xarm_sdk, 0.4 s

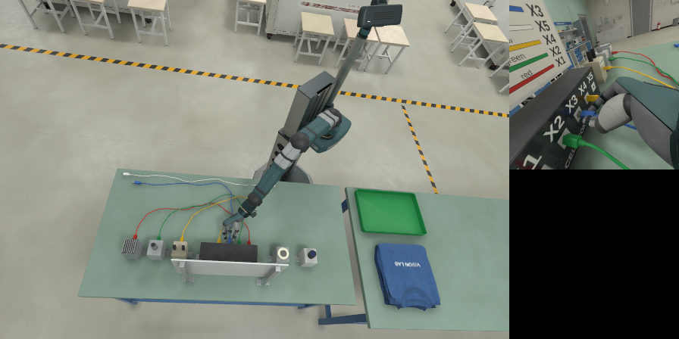R 153 -805 881, 61 -58 -54, -70 -71 -2, 3, tips 16 34 124, 16 58 125, 7 45 62. Base. Camera 396 -1125 2248, -28 44 -85, 68 72 14
arm.set_servo_cartesian([152.8, -804.8, 880.9, -177.5, -57.4, -46.8])
arm.set_gripper_position(25)
arm.move_thumb(15.9, 33.5, 123.9)
arm.move_index(15.9, 57.8, 124.9)
arm.move_middle(6.7, 44.9, 62.5)
base.move(0.0, 0.0, 0.0)

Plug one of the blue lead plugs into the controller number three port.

arm.set_servo_cartesian([164.3, -811.5, 881.5, -176.1, -57.7, -47.4])
arm.set_gripper_position(0)
arm.move_thumb(18.7, 55.6, 115.8)
arm.move_index(19.9, 36.9, 115.9)
arm.move_middle(6.6, 44.9, 62.6)
base.move(-0.1, 0.0, 0.0)
